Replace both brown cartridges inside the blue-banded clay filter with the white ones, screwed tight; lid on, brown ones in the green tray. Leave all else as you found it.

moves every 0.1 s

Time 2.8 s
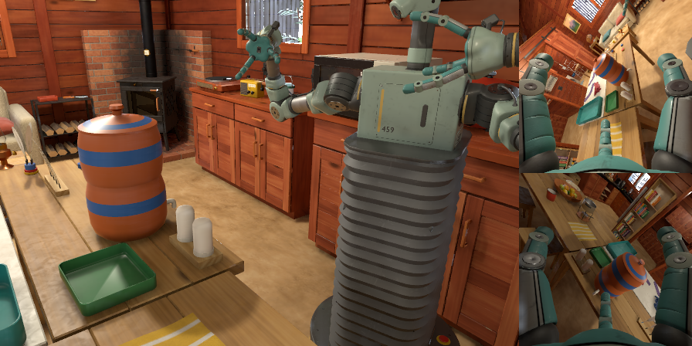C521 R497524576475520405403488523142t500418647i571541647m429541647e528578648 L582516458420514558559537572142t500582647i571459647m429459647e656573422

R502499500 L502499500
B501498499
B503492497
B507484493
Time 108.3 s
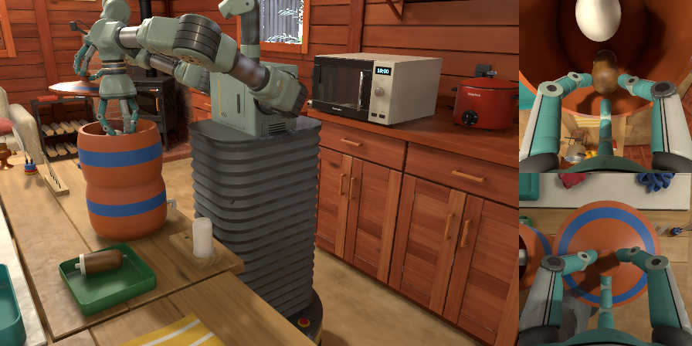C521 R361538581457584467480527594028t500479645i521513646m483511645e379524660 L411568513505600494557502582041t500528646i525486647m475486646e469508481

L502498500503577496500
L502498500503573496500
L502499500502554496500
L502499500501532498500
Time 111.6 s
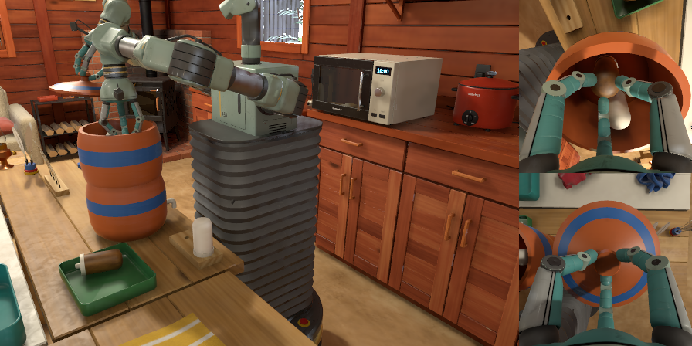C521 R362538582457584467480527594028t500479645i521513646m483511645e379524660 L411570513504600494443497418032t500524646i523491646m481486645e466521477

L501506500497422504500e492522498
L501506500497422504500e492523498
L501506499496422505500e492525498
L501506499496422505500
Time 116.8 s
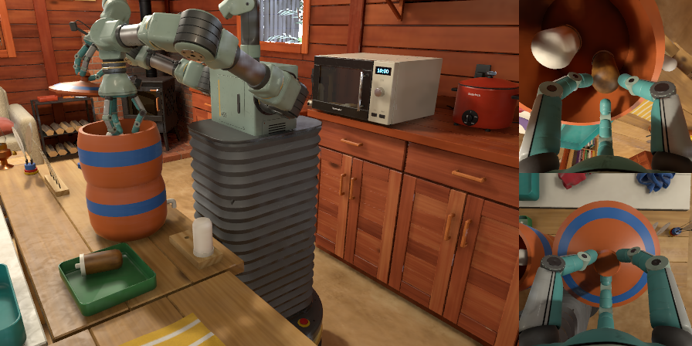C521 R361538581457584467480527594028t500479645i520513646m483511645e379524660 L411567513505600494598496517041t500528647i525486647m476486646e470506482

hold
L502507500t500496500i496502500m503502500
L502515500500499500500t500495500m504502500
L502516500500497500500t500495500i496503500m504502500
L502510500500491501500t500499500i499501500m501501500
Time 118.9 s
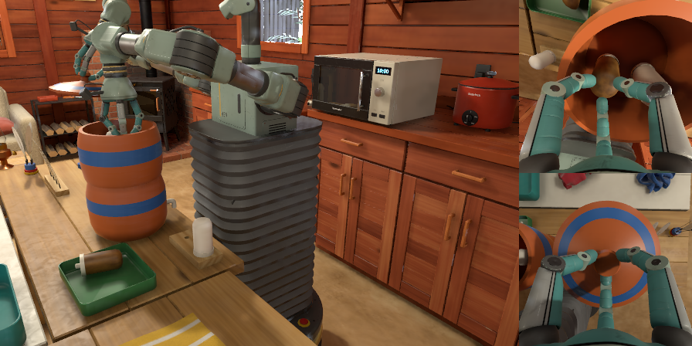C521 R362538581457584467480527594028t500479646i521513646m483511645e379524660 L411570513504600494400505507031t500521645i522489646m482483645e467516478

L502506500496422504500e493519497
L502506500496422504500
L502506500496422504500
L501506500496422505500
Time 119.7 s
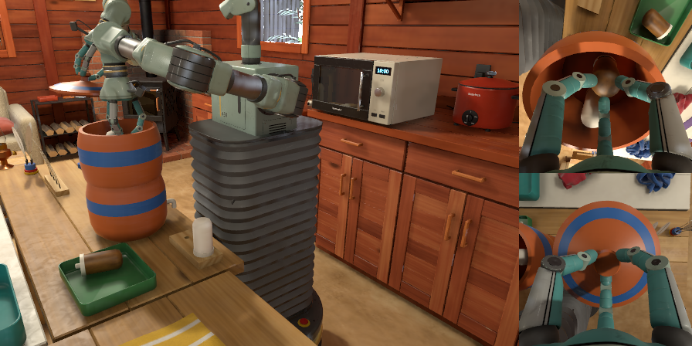C521 R362538582457584467480527594028t500479646i521513646m483511645e379524660 L411570513504600494501494400030t500524646i521491645m481487645e465524477

L501506499497422504500e492523499
L502506499496422504500
L502506499496422504500e494517500
L502506499496422504500
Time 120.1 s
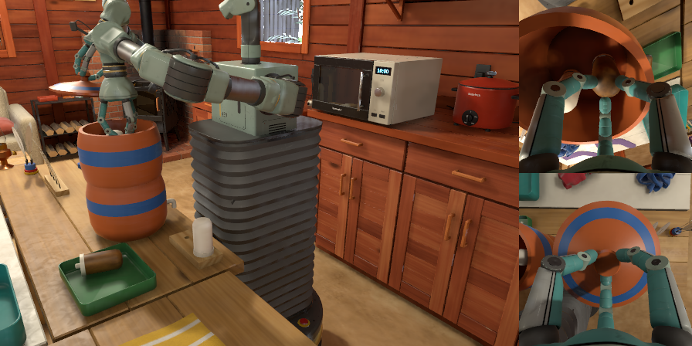C521 R361538582457584467481527594028t500479646i521513646m483511645e379524660 L411570513504600494575493434030t500524646i520491645m480488645e463529476

L502506499496423504500
L502507499496427504500
L503507500497445503500
L503507500498467502500
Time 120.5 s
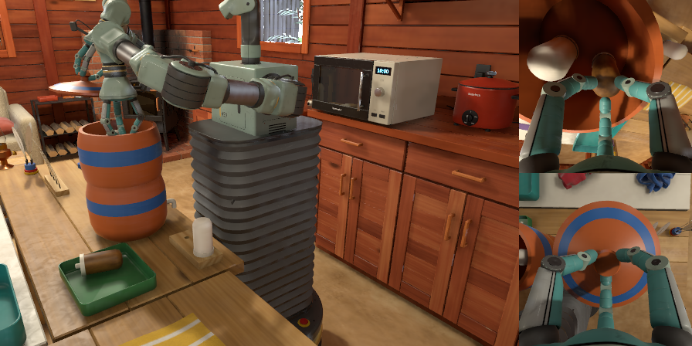C521 R362538582457584467480527594028t500479646i521513646m483511645e379524660 L411569513504600494600496505030t500523646i519490644m479488646e462532477

hold
hold
hold
L502507500500499499500
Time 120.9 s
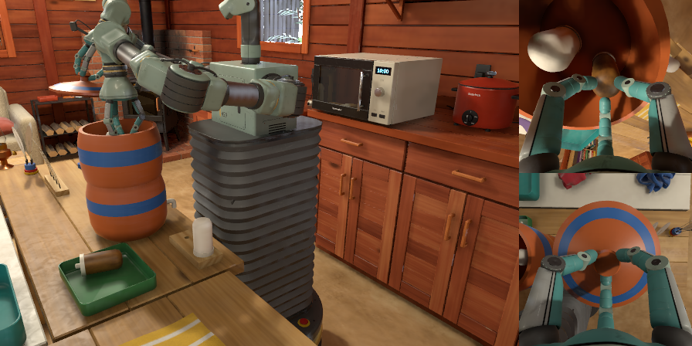C521 R362538581457584467480527594028t500479646i521513646m483511645e379524660 L411569513504600494598497517030t500522646i519489644m479487646e462534477

hold
hold
L502495500500504499500
L502485500500512498500t500499499i498501500m503503498
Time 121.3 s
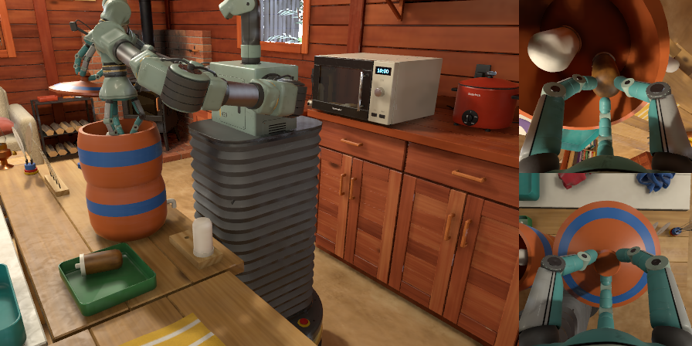C521 R362538581457584467480527594028t500479646i521513646m483511645e379524660 L411569513504600494598497517030t500522646i519489645m479487646e461534477

L502483500500529497500t500506500i505497501m497499500
L503485500500547496500t500512501i510494502m491495501
L503492500501562495500i511494502m490494502e502482504
L503496499502570494500t500506501i507496501
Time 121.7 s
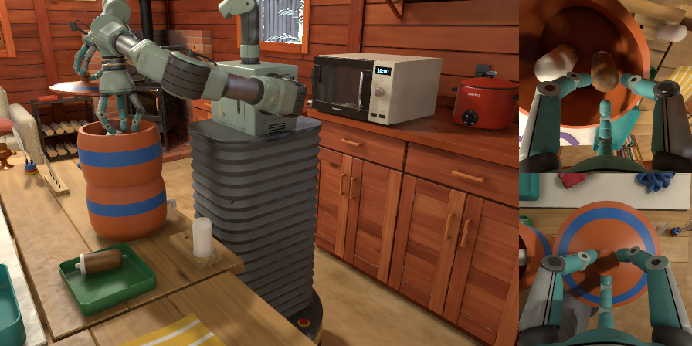C521 R361538582457584467481527594028t500479646i521513646m483511645e379524660 L411565513506600492594492467047t500532646i527484647m473484647e462527478

L502498499502574493500
L502499499502575492500
L502499500502576492500
Rt501525487m541481464 L502499501503575491500
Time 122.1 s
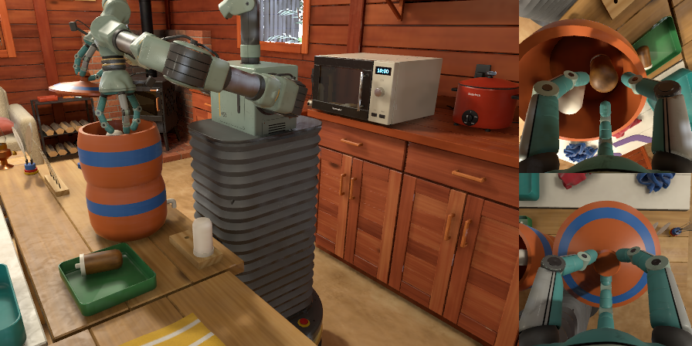C521 R361538581457584467480527594028t500479646i521513646m483511645e379524660 L411565513507599489541487410051t500533647i529483647m471483647e464521479

L502498500503572491500
L502500500503567491500
L502508499502555493500
L502518500502541495500
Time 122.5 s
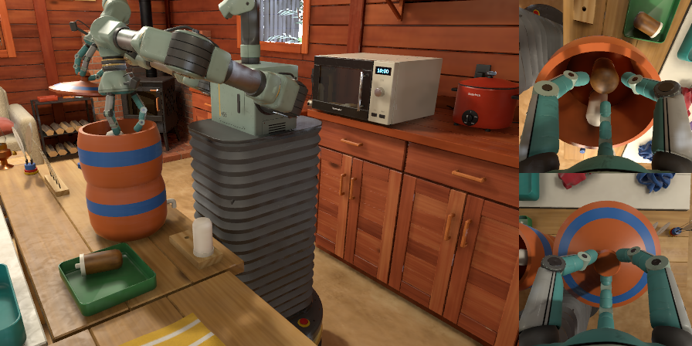C521 R361538582457584467481527594028t500479645i521513646m483511645e379524660 L411566513507599487472489405051t500533647i529483647m471483647e465516481

L502525500501525497500e495517496
L502526500e494522495
L502518500
L502510500
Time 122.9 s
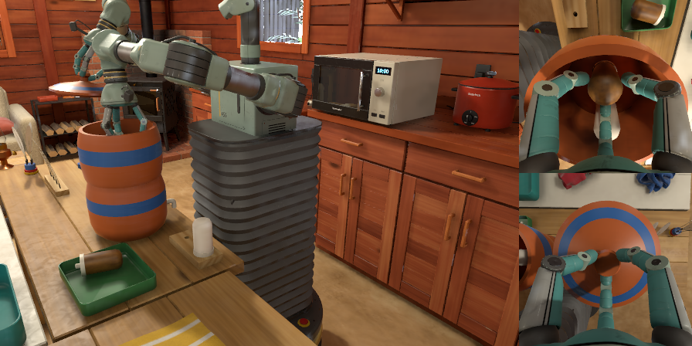C521 R361538581457584467481527594028t500479645i521513646m483511645e379524660 L411574513507599487457491410051t500533647i529483647m471483647e464521479

hold
L502500500500500500500
hold
hold
Lt500496500i496502500m504502500
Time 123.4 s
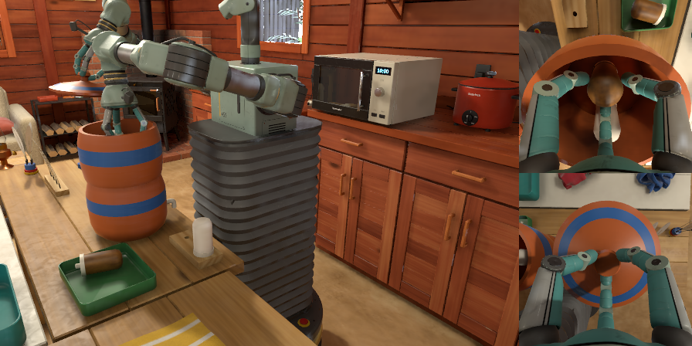C521 R361538581457584467480527594028t500479645i521513646m483511645e379524660 L411575513507599486457491410051t500533647i529483647m471483647e463522479

Lt500495500i496503500m505503500
Lt500495500i495503500
Lt500494498i492505497m508505497
Lt500480492i476514488m524514488
Lt500468484i463522475m537521475
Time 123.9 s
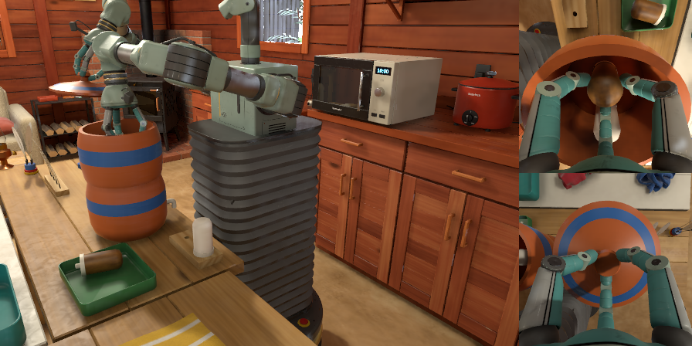C521 R361538581457584467480527594028t500479645i521513646m483511645e379524660 L411575513508599486457491410044t500530647i527485646m475485646e463522479

L502498500500499500500t500465481i459524470m540523470
L502498500500493500500m540523471
L502498500500487500500
L502497500500479500500t500467482
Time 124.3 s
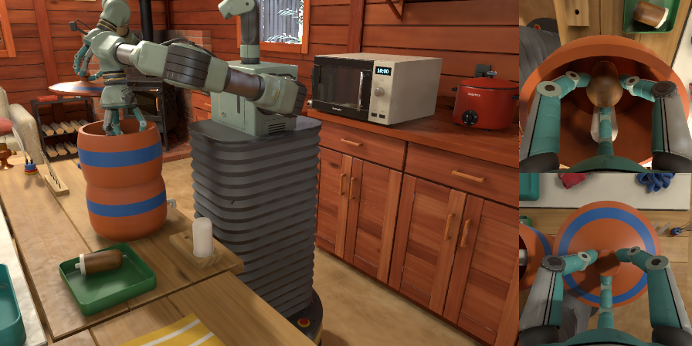C521 R361538581457584467481527594028t500479645i521513646m483511645e379524660 L411575513508599487462491408043t500529646i526485646m475485646e463522479

L502497500500476500500
Ri459480468 L502495500500476500500
L502494500500480500500
L502494500500486500500
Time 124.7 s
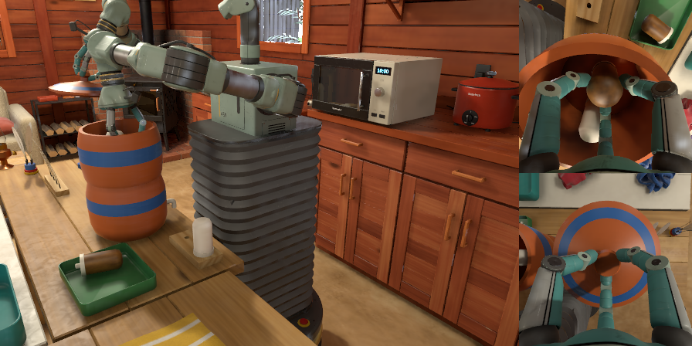C521 R361538581457584467481527594028t500479645i521513646m483511645e379524660 L411575513512599490488491401043t500529646i526485646m475485646e462523479

hold
hold
hold
hold
Lt500482493i477514489m522513489
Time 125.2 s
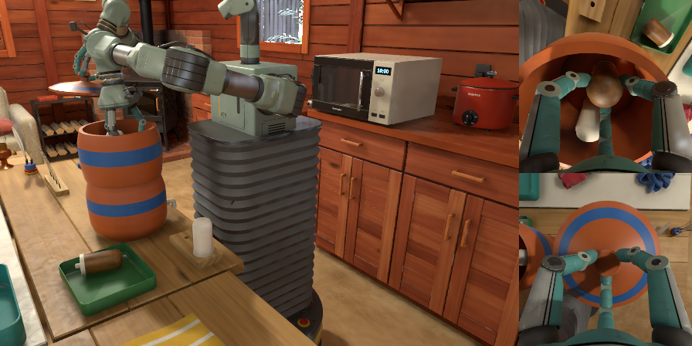C521 R361538581457584467481527594028t500479645i521513646m483511645e380524660 L411575513512599491492491401043t500529646i526484646m475485646e462524479

Lt500500499i499500500m501500500
Lt500501500i501499500m499499500
Lt500502500i502499500m498499500
hold
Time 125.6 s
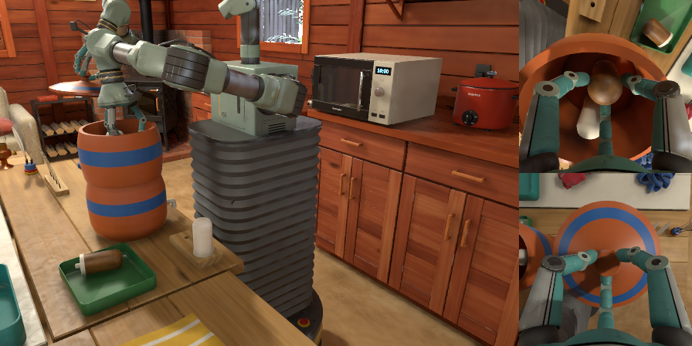C521 R362538582457584467480527594028t500479645i521513646m483511645e380524660 L411573513512599490492491401049t500532646i529483647m472484647e463523479

hold
L502501500500506500500
L503503500500516500500
L503503501500526500500
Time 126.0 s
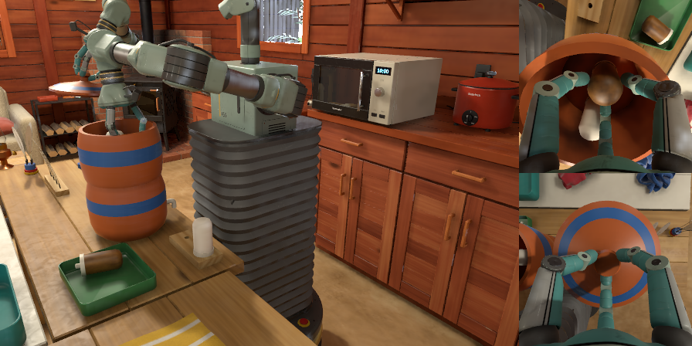C521 R361538581457584467481527594028t500479645i521513646m483511645e379524660 L411574513511599489484491402049t500532646i529483647m472484647e463523479

L503502501500531500500
L503500500500527500500t500499499
hold
L502499500500508501500
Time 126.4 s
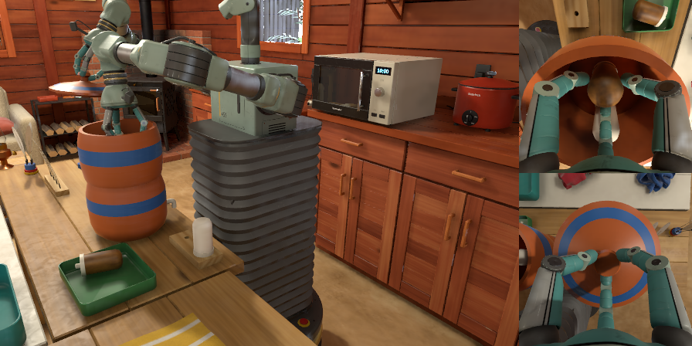C521 R361538581457584467480527594028t500479645i521513646m483511645e379524660 L411575513508599487458491409049t500532646i529483647m472484647e463521479

hold
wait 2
Lt500502501i496503500m504502500
Li495503500
Li495503500m500499500
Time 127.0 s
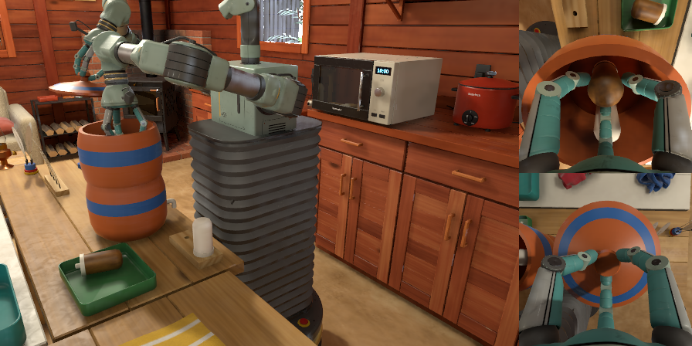C521 R361538581457584467480527594028t500479645i521513646m483511645e379524660 L411575513507599487457491410048t500534646i528484647m473485647e464521479

Lt500488496i484509493m516509493
Lt500474490i469518482m531517483
Lt500466483i459523470m540523471
L501498499500499500500
L501498499500494500500
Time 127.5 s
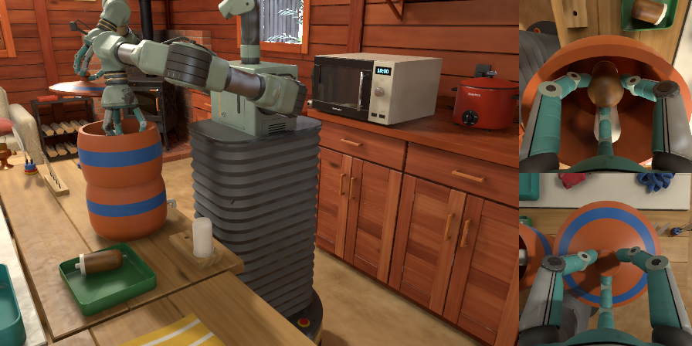C521 R361538581457584467481527594028t500479645i521513646m483511645e379524660 L411575513507599487457491410043t500530646i525485646m475485646e464522479

L501498500500487500500t500469484
L501498500499479500500
L501497500499475500500
L502496499499476500500
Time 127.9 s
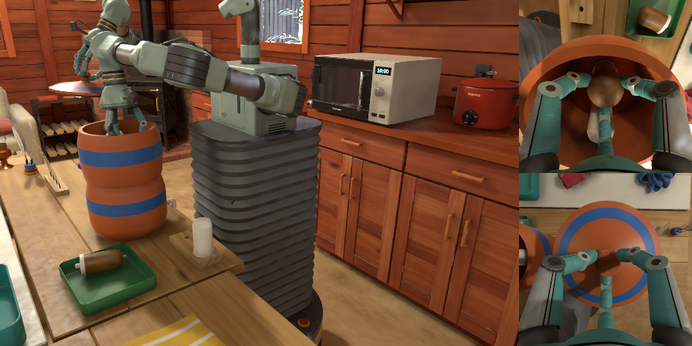C521 R361538581457584467480527594028t500479645i521513646m483511645e379524660 L411575513509599488470491405043t500530645i525485646m476485645e463522479

L502495499500480500500
L502494500500487500500
hold
Rt501525486m540480464
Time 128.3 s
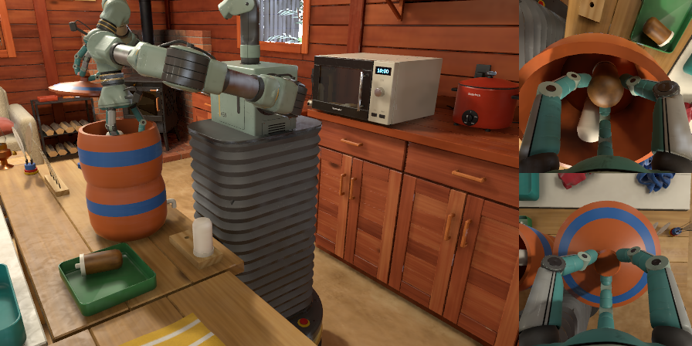C521 R361538581457584467481527594028t500479645i521513646m483511645e379524660 L411575513512599490491491401043t500530645i525485646m476485646e463523479

hold
hold
L502497500
L502498500
L502499500
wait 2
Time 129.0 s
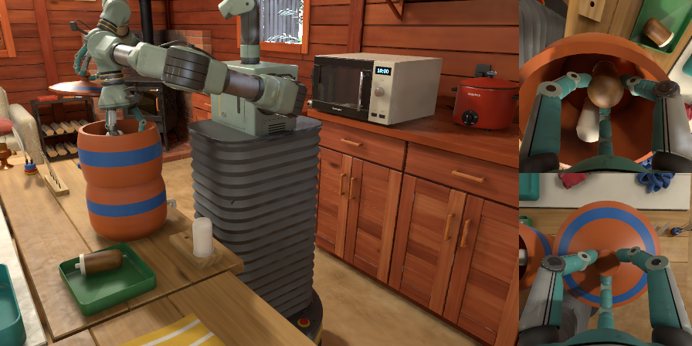C521 R361538581457584467480527594028t500479645i521513646m483511645e379524660 L411575513512599490492491401043t500530645i525485646m476485646e463523479

Lt500476489i468519480m531519481
Lt500491498i488507496m511507496
L502496500500500501500t500501500i501500500m499500500
L502483500502503504500
L502471500504509507500
L502471500506526505500
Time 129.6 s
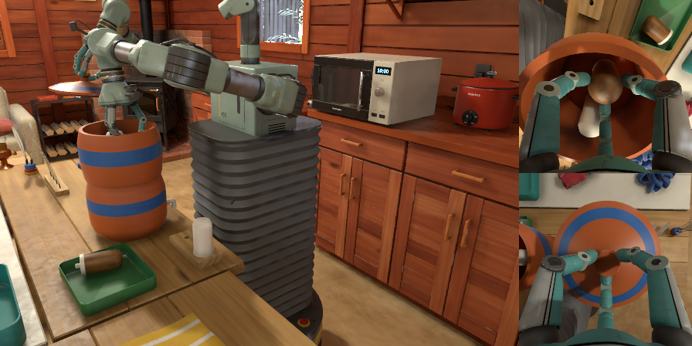C521 R361538581457584467481527594028t500479645i521513646m483511645e379524660 L411573513510599491491492401048t500532646i528484647m474484646e464522478

L503481500506545501500t500499500i499500500m501500500
L503492501505560497500i501499500m499499500e504491501
R502497500 L502497500504568496500t500501501m498499501e501492503
L501499500503571496500
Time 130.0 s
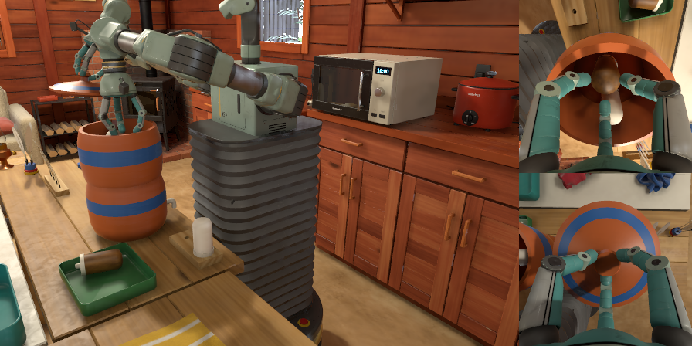C521 R362538581457584467480527594028t500479645i521513646m483511645e379524660 L411567513505600494447497415046t500531646i527484647m474484646e466518478

L502498500503572496500
L502498500503572496500
L503498500504572496500
L502499500504572496500
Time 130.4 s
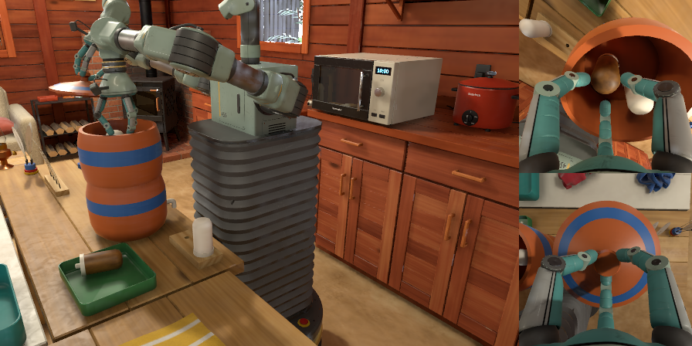C521 R361538581457584467481527594028t500479645i521513646m483511645e379524660 L411567513505600494401504485048t500532646i528484647m472484647e468514479

L502499500504573496500
L502499499503573496500
L502498500503573496500
L502499500503572495500
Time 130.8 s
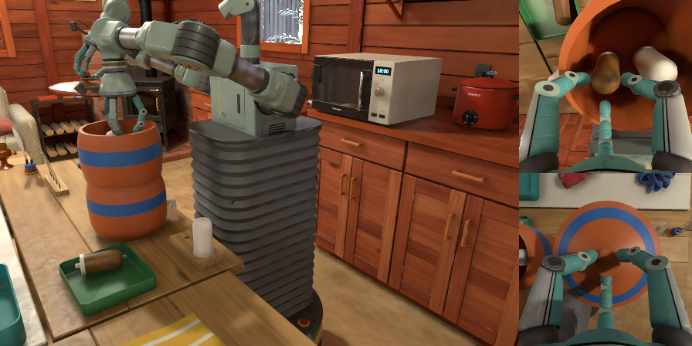C521 R361538581457584467480527594028t500479645i521513646m483511645e379524660 L411567513505600494414507551048t500532646i528484647m472484647e469511480

L502499500504572495500e499497503
L502499500504571495500
L502499500504566496500
L502499500502548498500
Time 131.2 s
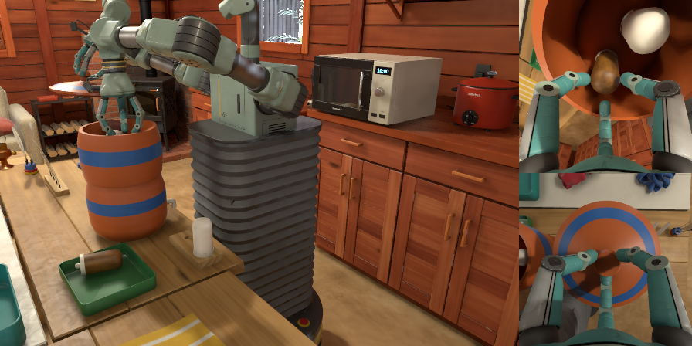C521 R361538581457584467481527594028t500479645i521513646m483511645e379524660 L411567513505600494483507598048t500532646i528484647m472484647e469509481

L502499500501528499500
hold
hold
hold
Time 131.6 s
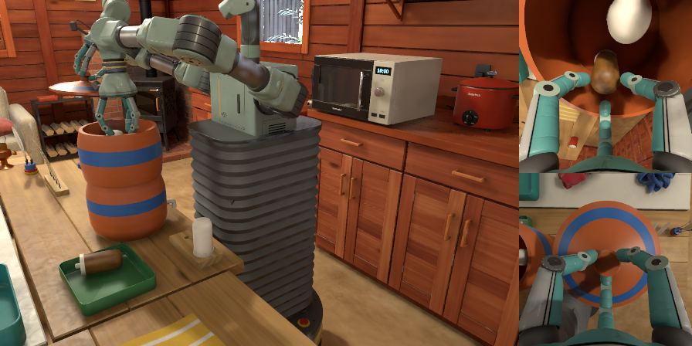C521 R361538581457584467480527594028t500479645i521513646m483511645e379524660 L411567513505600494508506600048t500532646i528484647m472484647e469509481

hold
L502502499t500496500i497502500m503503500
L502505499t500492500i493504500m506504500
L502509499t500492497i489507496m511507496
L501510500500499500500t500498500i498502500m502501500
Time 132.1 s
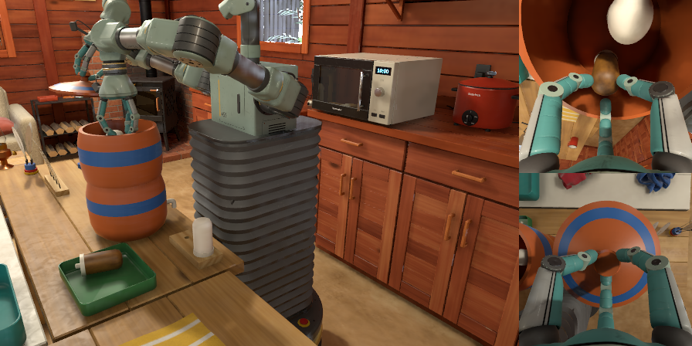C521 R361538581457584467480527594028t500479645i521513646m483511645e379524660 L411568513505600494508506600038t500526646i524486647m476486647e469510480

L501509500500497500500t500497501i497502501m503502501
L502508500500491501500t500499502i503498502m497498502
L502508500499472502500t500500501i500500501m498499501
L501509499498450503500t500496498i494503498m504503499
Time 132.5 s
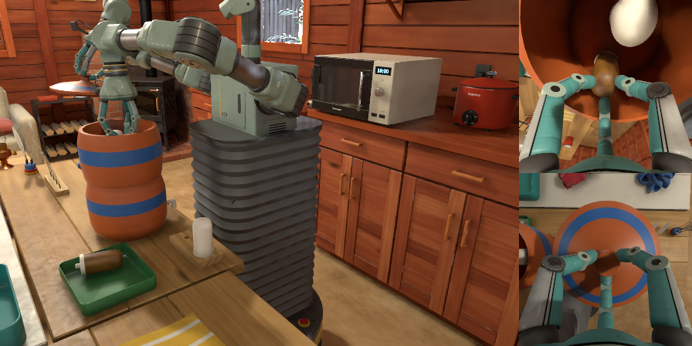C521 R362538582457584467480527594028t500479645i521513646m483511645e379524660 L411569513504600493503507600031t500524647i521488646m481487645e469510480

L501508499498432504500
L501508499497423505500
L502508499497419505500e495518494
L502508500496418505500e495519494
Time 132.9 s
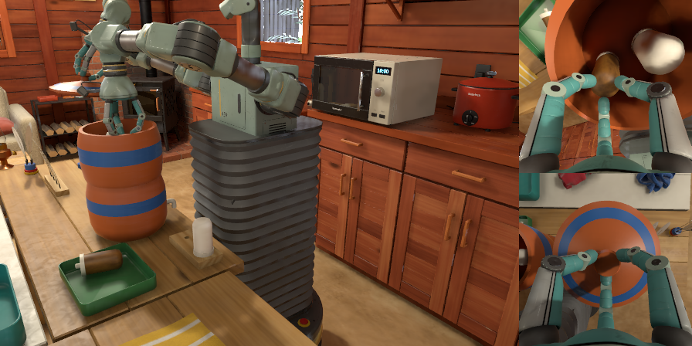C521 R362538581457584467480527594028t500479645i521513646m483511645e379524660 L411569513505600493439508579031t500523646i521489646m481486644e468512480

L501508499496417506500
L501508499496416506500
L501508499496416506500
L501508499496416506500
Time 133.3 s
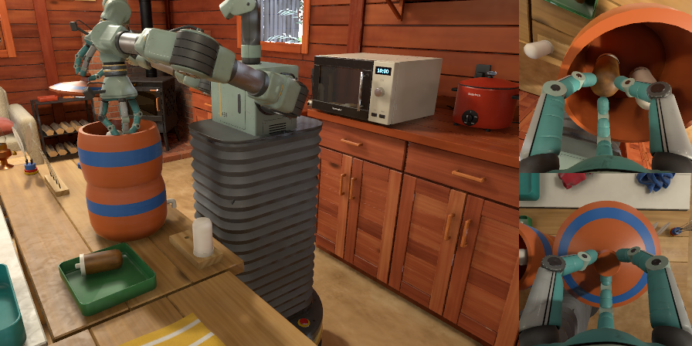C521 R362538582457584467480527594028t500479645i521513646m483511645e379524660 L411569513505600494400504492030t500522646i523491647m484486643e467516478

L501508499496416505500i491501497
L501508498496416505500
L501508498495416505500e493522496
L502508498496421504500t500497499i490501497m500504501
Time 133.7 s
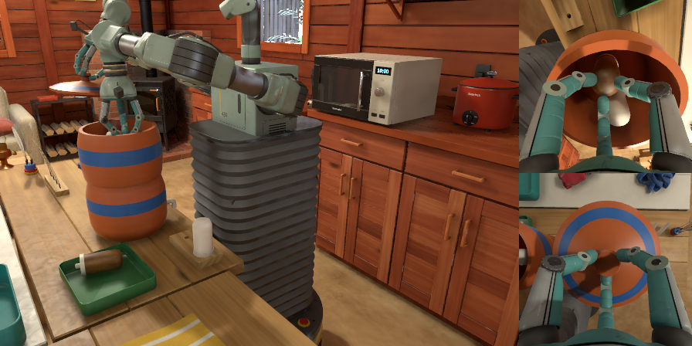C521 R362538582457584467481527594028t500479645i521513646m483511645e379524660 L411569514504600495444498417028t500522646i523491646m485487642e466520477

L502508498497441503500t500496499i490502497m501505501
L502508498498465501500t500495498i489502496m503505500
Lt500497499i492500498m500503502
hold
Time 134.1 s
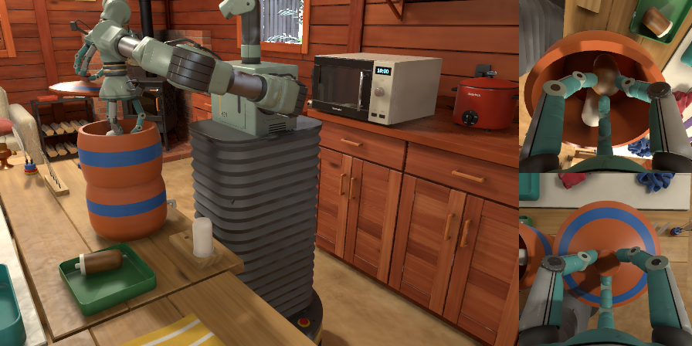C521 R362538582457584467480527594028t500479645i521513646m483511645e379524660 L411569514504600494491495401028t500523646i522492646m484489643e465523477

hold
hold
L502496498499501499500
L502486498499506498500t500500499i496499499m497500502
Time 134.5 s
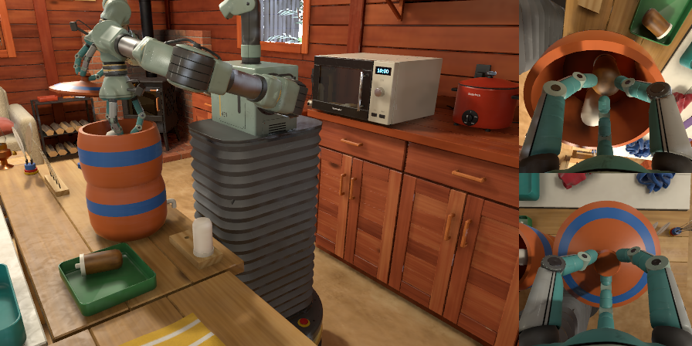C521 R362538582457584467481527594028t500479645i521513646m483511645e379524660 L411569513504600494491495401028t500523646i522491646m484489643e465523477

L502484499497518496500t500506500i502495500m491497503
L503488500495529495500t500512501i510493501m489494502
L504503501495530495500m490495502
L503517501496524496500t500505501i506496501
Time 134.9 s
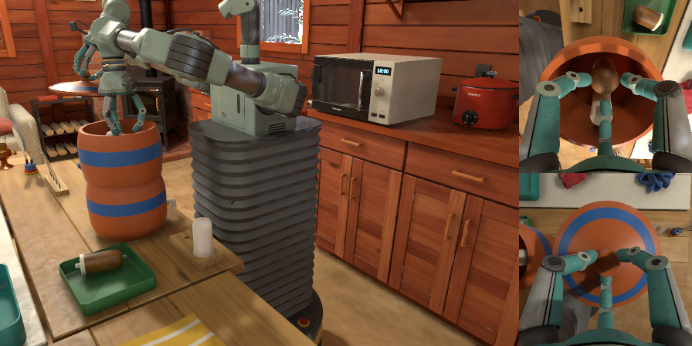C521 R361538581457584467480527594028t500479645i521513646m483511645e379524660 L411567513507599488465491407048t500533646i527484646m473484646e465517480

L503524500498514497500
L502524499
L502517499
hold
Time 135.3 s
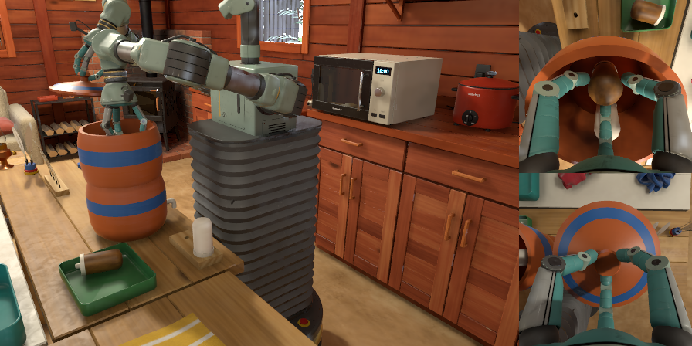C521 R361538581457584467481527594028t500479645i521513646m483511645e379524660 L411574513508599486457491410050t500533647i529483647m471484647e464521479

hold
hold
hold
hold
Lt500495500i496502500m504502500
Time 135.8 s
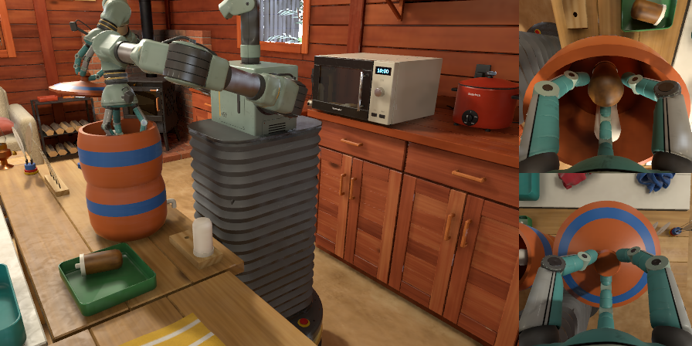C521 R362538581457584467480527594028t500479645i521513646m483511645e379524660 L411574513508599486457491410051t500533647i529483647m471484647e464521479

Li496503500
Lt500499500i499501500m505503500
Lt500493498i491505497m509505497
Lt500479491i475515487m525514487
Lt500467483i462522474m537522474
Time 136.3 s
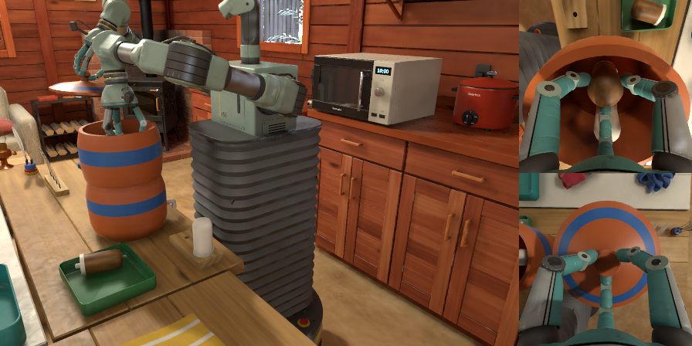C521 R361538581457584467481527594028t500479645i521513646m483511645e379524660 L411574513508599486457491410045t500531647i527484647m474485647e464521479

L502499500500499500500t500465481i459523471m540523471
L502498500500493500500
L502498500500486500500t500467482i460523472
L501498500500479500500
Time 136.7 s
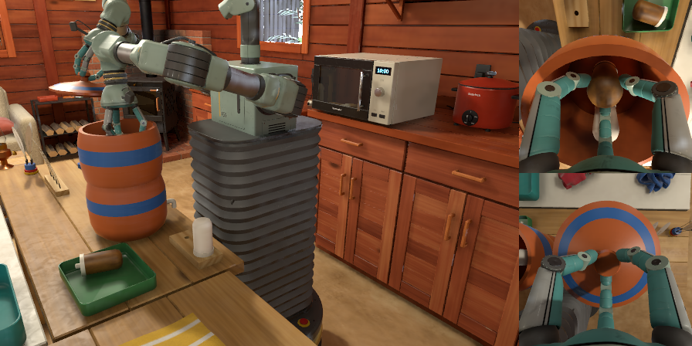C521 R361538581457584467481527594028t500479645i521513646m483511645e379524660 L411575513508599487460491409043t500529646i526484646m475485646e463522479

L501497499500476500500
L501496499500476500500
L502495499500480500500
L502495500500487500500
